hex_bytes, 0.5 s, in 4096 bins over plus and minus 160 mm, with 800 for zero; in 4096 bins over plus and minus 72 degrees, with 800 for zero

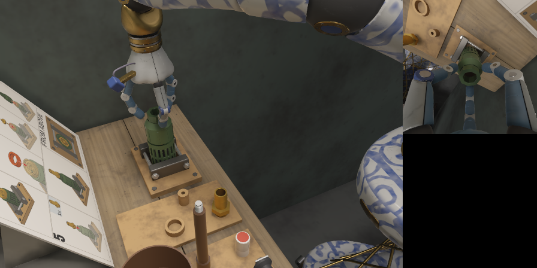R -114 422 598, 0 100 0, -44 0 90, 52, tips 0 -34 147, 30 17 147, -29 17 146. Base. Camera 580, -3 63 78, 100 5 0

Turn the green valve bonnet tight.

8008007FE7FD7F71BBA36800800800800800800800800800800800800
